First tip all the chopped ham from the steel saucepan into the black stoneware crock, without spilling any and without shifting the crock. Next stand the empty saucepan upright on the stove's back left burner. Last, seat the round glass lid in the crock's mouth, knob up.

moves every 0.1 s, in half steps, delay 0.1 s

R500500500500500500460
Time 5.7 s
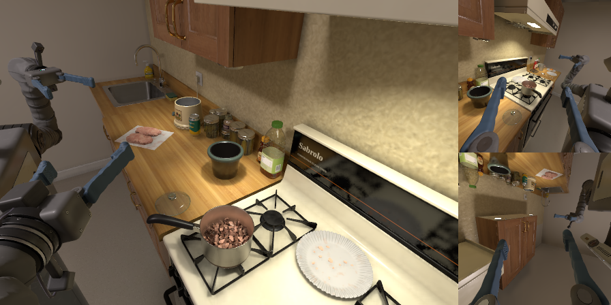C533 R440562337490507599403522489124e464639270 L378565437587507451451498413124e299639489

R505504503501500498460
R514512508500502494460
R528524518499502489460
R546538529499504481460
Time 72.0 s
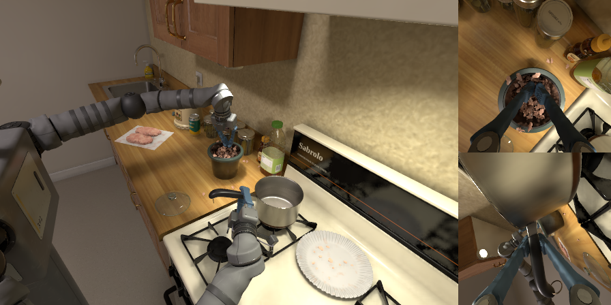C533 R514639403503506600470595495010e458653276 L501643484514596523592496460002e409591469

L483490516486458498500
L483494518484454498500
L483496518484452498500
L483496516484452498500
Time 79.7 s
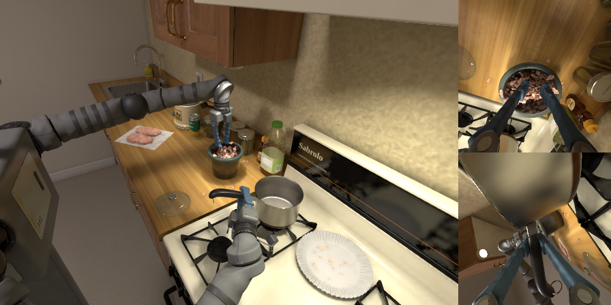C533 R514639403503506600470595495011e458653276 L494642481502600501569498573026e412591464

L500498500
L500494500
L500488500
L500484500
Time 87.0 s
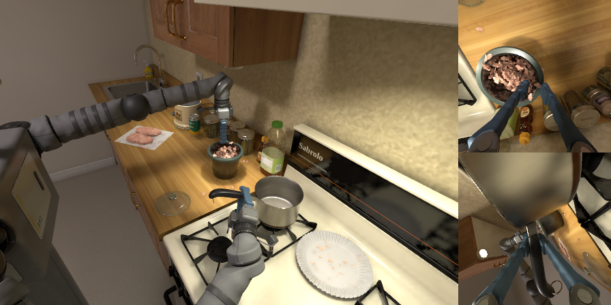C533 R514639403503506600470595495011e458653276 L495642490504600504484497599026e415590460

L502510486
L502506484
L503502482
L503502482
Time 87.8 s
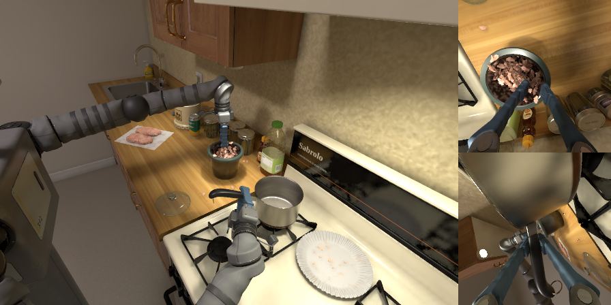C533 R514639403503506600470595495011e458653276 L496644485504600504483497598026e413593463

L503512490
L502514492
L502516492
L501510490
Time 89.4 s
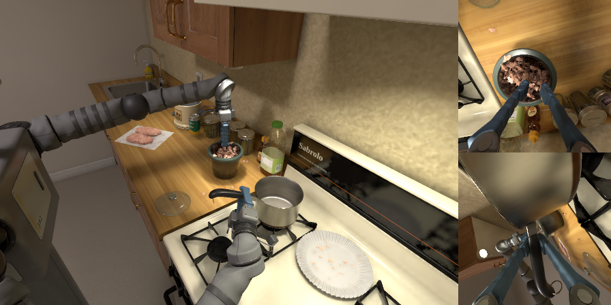C533 R514639403503506600470595495011e458653276 L497640481504600504483497598026e414590462

hold
hold
hold
hold
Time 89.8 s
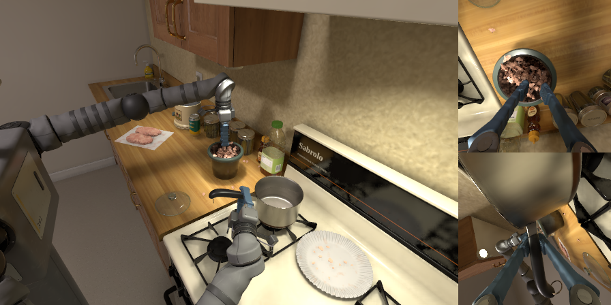C533 R514639403503506600470595495011e458653276 L497640481504600504483497598026e414590462

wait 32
L501500502502508501500
L506500508506516500500
L511502513511528499500
L516504517515538498500
L520504520517544498500
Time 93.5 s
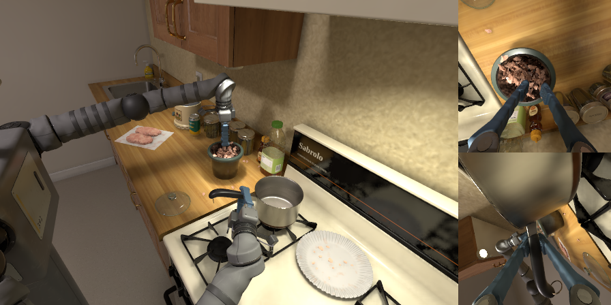C533 R514639403503506600470595495011e458653276 L498640482504600506490494599026e414590461

L522504520517548498500
L524504521518548496500
L524504521518548496500
L521506522518546496500
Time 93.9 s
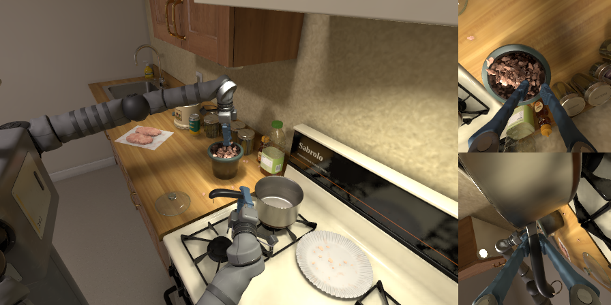C533 R514639403503506600470595495011e458653276 L501641485508599513514486598026e415590460

L520508520517544498500
L515512514513534497500
L510518509509524498500
L504518501
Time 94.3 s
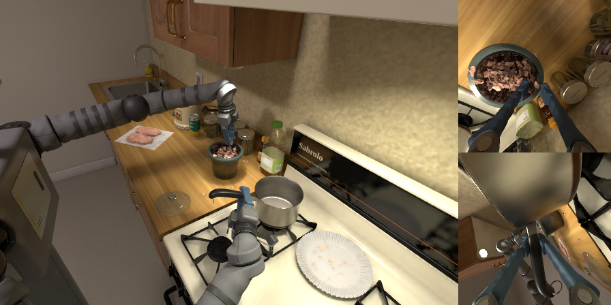C533 R514639403503506600470595495011e458653276 L504642488513597520537477590026e414592462

L499516496
L495510488
L491506485
L490504483
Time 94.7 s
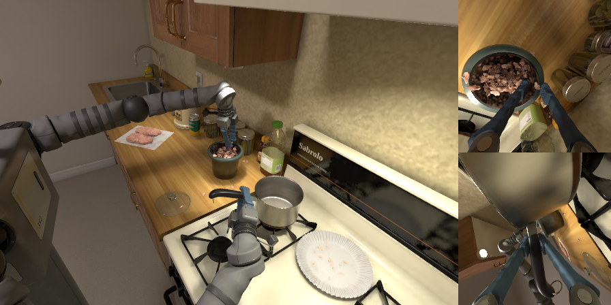C533 R514639403503506600470595495011e458653276 L504644488515597521542475587026e413594465

L490504483
L492506483
L493508486
L493510488
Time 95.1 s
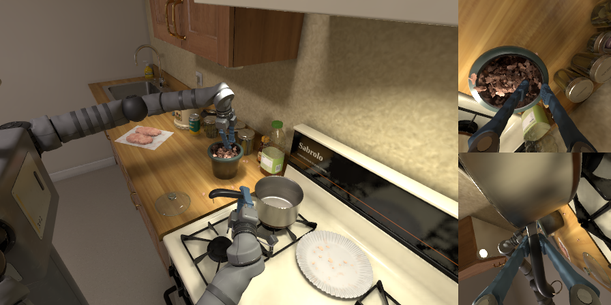C533 R514639403503506600470595495011e458653276 L503645485515597521541474587026e410595468

L494512490500500500500
L496514493
L496514493
L496510491
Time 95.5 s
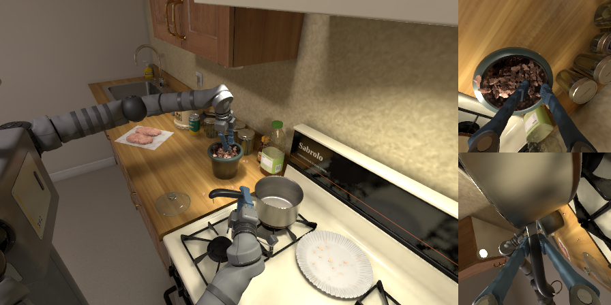C533 R514639403503506600470595495011e458653276 L502646484515597521541474587026e410596469

L493502488
L492482483498500501500
L488464476495498503500
L480458451487496509500
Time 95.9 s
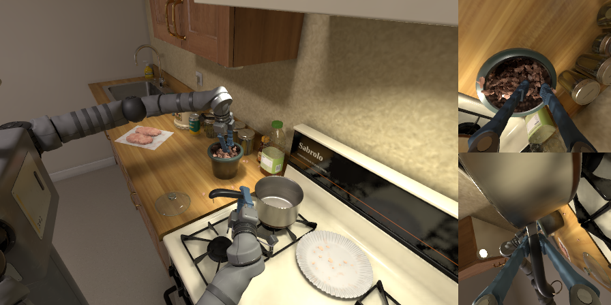C533 R514639403503506600470595495011e458653276 L501646482515597521541475587026e409595470

L470466426478492515500
L461478405472490520500
L456488400468488520500
L464498416475492518500
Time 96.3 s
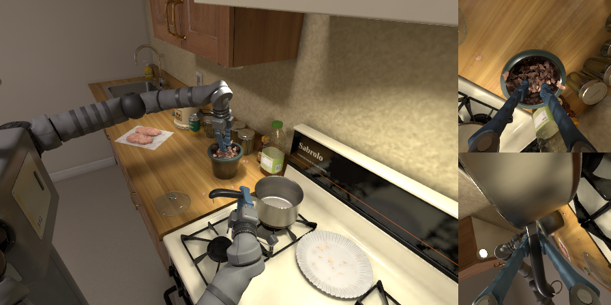C533 R514639403503506600470595495011e458653276 L497642473509599512539485591026e410592469

L476510442480494511500
L489516472490496508500
L496516493
L502512509
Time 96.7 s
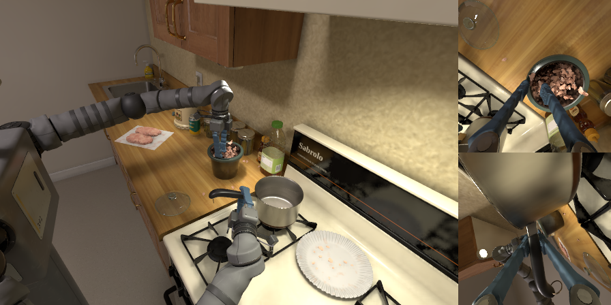C533 R514639403503506600470595495011e458653276 L493643462501600501536499593026e411593467

L505506514
L506504518
L506502518
L506502516
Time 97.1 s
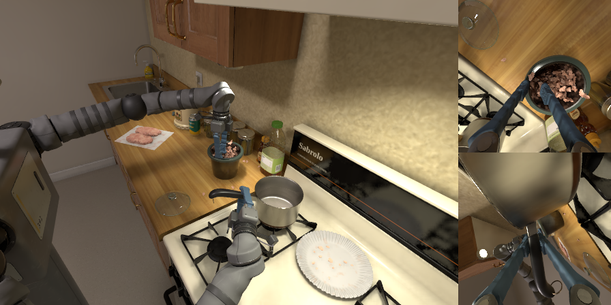C533 R514639403503506600470595495011e458653276 L493644464500600500536500593027e411593466

L506504516
L507508514
L505510512
L504512509
